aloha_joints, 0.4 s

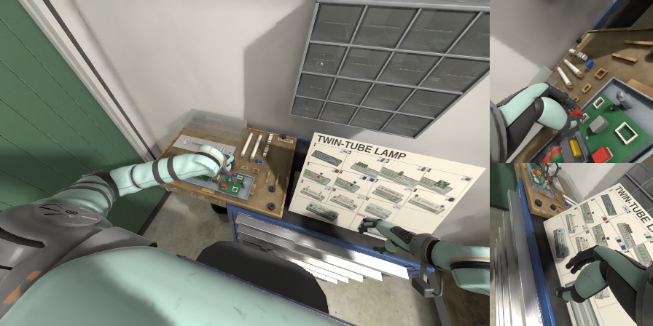R joints 20 98 -55 141 46 -34 53, 280 -280 1060, 0 0 -100, 82 57 0, 37, tips 13 15 104, 20 64 106, 5 64 105. L joints 24 51 -44 126 50 -98 92, 394 196 1032, 1 0 -100, -100 1 -1, 6, tips 13 -30 104, 20 -49 106, 5 -49 105. Torso joints 433. Base. Head 18 52. Camera 62 24 1559, 58 19 -79, 31 -95 0
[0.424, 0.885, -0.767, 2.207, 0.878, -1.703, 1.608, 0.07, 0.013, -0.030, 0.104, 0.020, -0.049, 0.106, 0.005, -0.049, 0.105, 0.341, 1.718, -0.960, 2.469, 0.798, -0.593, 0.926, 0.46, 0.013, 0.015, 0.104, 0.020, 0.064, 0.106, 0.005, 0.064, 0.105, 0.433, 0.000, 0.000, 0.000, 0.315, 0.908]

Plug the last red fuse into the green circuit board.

[0.418, 0.886, -0.770, 2.203, 0.869, -1.694, 1.603, 0.00, 0.015, -0.045, 0.099, 0.018, -0.040, 0.103, 0.004, -0.041, 0.102, 0.341, 1.719, -0.959, 2.470, 0.796, -0.595, 0.928, 0.46, 0.013, 0.015, 0.105, 0.020, 0.064, 0.106, 0.005, 0.064, 0.105, 0.433, 0.000, 0.000, 0.000, 0.314, 0.908]
